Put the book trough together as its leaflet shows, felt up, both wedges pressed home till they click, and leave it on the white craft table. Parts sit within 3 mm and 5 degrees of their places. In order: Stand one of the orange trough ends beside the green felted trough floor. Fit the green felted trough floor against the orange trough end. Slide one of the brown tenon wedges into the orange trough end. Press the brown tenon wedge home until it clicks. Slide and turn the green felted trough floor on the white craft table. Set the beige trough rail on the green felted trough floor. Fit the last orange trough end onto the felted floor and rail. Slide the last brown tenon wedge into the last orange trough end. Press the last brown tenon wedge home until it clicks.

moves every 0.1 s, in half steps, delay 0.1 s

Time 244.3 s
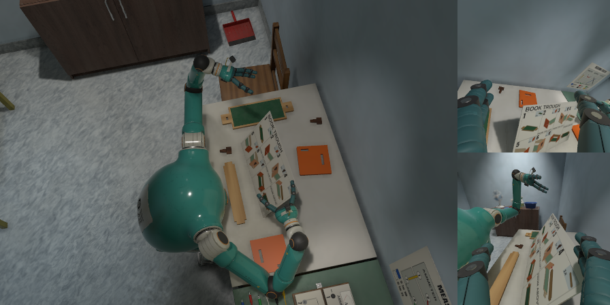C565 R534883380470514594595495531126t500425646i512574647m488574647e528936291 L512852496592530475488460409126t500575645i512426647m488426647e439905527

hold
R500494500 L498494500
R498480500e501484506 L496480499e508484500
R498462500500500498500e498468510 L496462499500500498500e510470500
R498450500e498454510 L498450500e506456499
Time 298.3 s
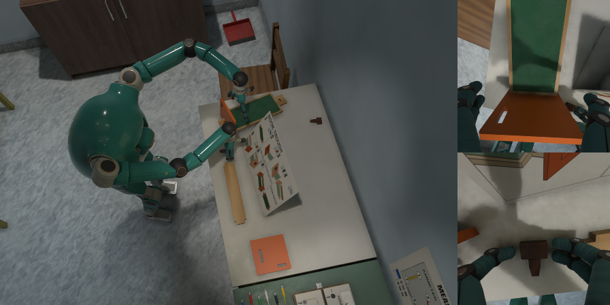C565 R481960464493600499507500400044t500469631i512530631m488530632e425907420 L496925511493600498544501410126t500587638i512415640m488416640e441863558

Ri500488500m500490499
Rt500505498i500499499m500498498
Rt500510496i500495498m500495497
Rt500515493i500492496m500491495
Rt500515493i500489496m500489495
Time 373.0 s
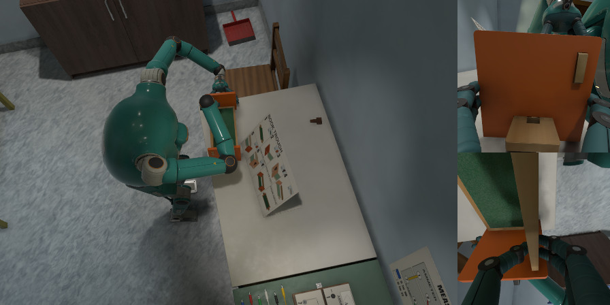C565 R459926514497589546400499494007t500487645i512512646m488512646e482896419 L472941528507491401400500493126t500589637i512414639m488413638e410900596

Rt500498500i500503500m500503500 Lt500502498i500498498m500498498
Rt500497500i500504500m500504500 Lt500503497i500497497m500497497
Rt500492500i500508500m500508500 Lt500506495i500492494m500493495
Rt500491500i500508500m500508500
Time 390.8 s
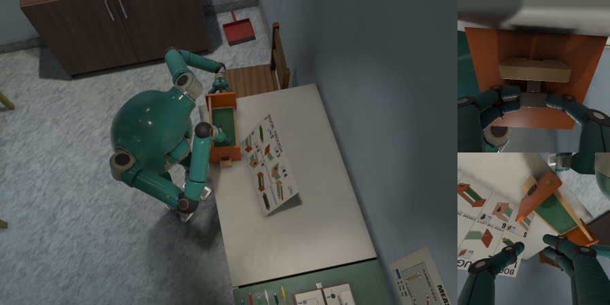C565 R479887449528589536422499563029t500476645i512522646m488523647e442873367 L472938530505489401600500505034t500525630i512474630m488474631e410899577

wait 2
L500512500
L500524500
L500526500
L500524500t500489495i500508498m500509498
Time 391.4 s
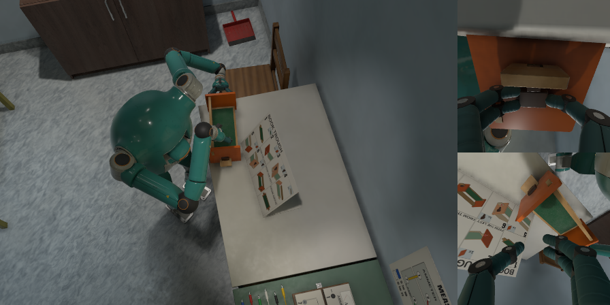C565 R479887449528589536422499563029t500476645i512522646m488523647e442873367 L472941530505489401600500505034t500525630i512474630m488474631e411901576

L500516500t500496498i500503499m500503499
Lt500501500i500499500m500499500
Lt500502500i500498500m500498500
Lt500503501i500497500m500497500
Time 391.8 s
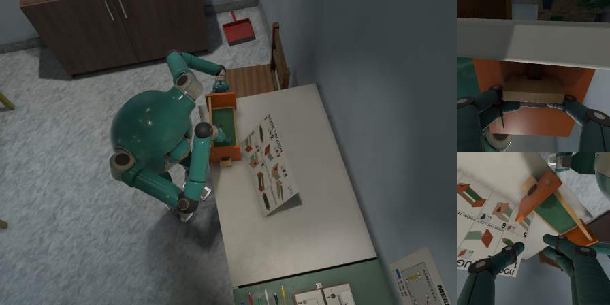C565 R479887449528589536422499563029t500476645i512522646m488523647e442873367 L472944530505489401600500505037t500527630i512473630m488472631e412903576

Lt500504501i500496500m500496500
Lt500504499i500496500
Lt500502499
Li500497500
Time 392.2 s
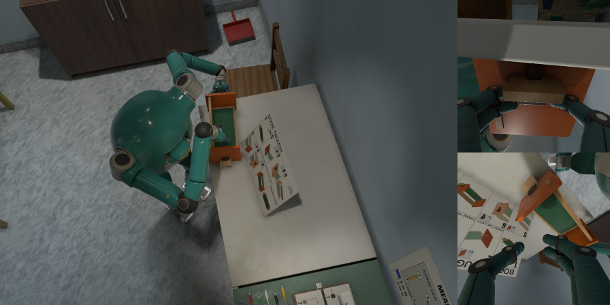C565 R479887449528589536422499563029t500476645i512522646m488523647e442873367 L472944530505489401600500505045t500531630i512469630m488469631e412903576

hold
L500496500
L498482501
L502468503
L514460505t500501500i500501500m500500499
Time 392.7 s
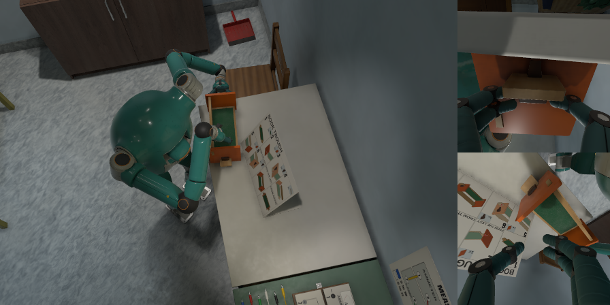C565 R479887449528589536422499563029t500476645i512522646m488523647e442873367 L472941530505490401600500505046t500531629i512467630m488468631e411901577

L528458504498500501500i500502500
L535472503
L536490500t500501500
L522504498
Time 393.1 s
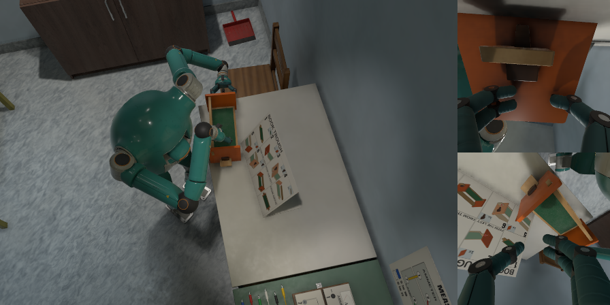C565 R479887449528589536422499563029t500476645i512522646m488523647e442873367 L478935531505489401600501505046t500532629i512468630m488468631e415899579

L508512497
L500518497
L500522500
L500524500
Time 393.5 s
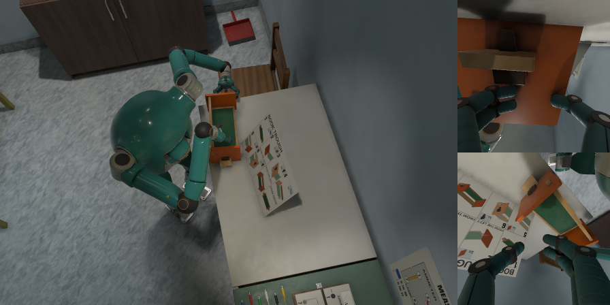C565 R479887449528589536422499563029t500476645i512522646m488523647e442873367 L480937530505489401600501505047t500532629i512469630m488468630e416901578

L500522500
L500522500
Li500500501
hold
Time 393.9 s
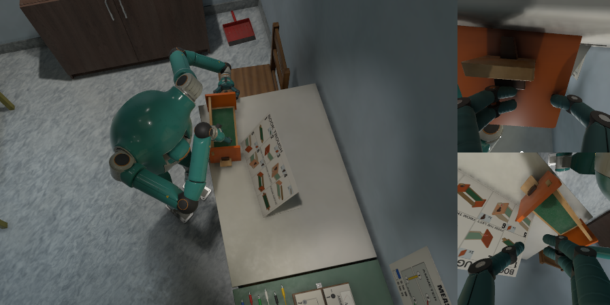C565 R479887448528589536422499563029t500476645i512522646m488523647e442873367 L480938530505488401600503504047t500532629i512469630m488468630e417902578

hold
L498510501i500499500
L499500506
L499484521
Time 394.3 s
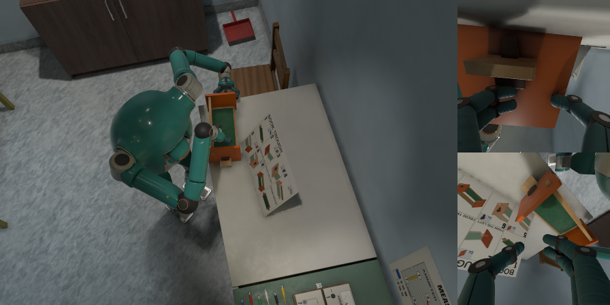C565 R479887449528589536422499563029t500476645i512522646m488523647e442873367 L480938530505489401600504505047t500532629i512469631m488468630e417901578

L497468542
L498462562
L498466572
L498476562i500501500
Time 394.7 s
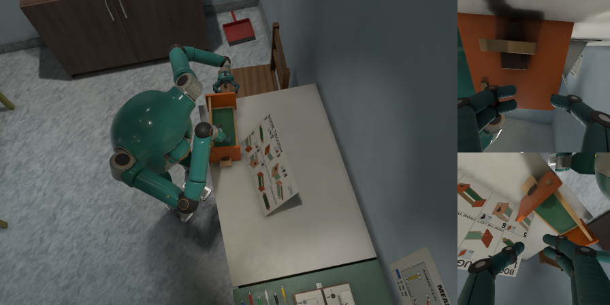C565 R479887449528589536422499563029t500476645i512522646m488523647e442873367 L480933539505489401600501505047t500532629i512468631m488468630e417897580

L497486542
L500492520
hold
L500500500
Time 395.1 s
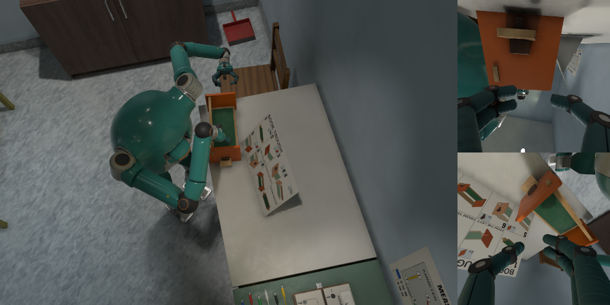C565 R479887449528589536422499563029t500476645i512522646m488523647e442873367 L479929549505489401600501505047t500532629i512469631m488468630e418895581

hold
hold
hold
hold
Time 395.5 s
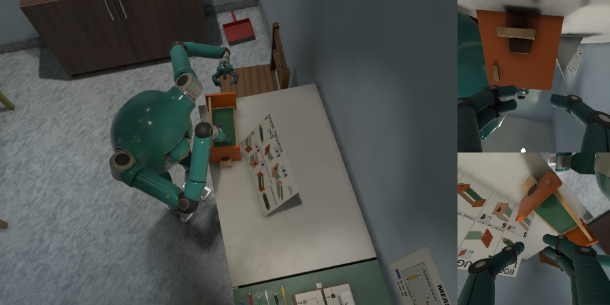C565 R479887449528589536422499563029t500476645i512522646m488523647e442873367 L479929549505489401600501505047t500532629i512469631m488468630e418895581

hold
hold
hold
hold
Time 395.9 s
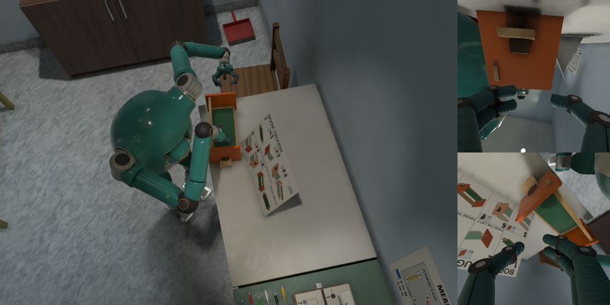C565 R479887449528589536422499563029t500476645i512522646m488523647e442873367 L479929549505489401600501505047t500532629i512469631m488468630e418895581

done
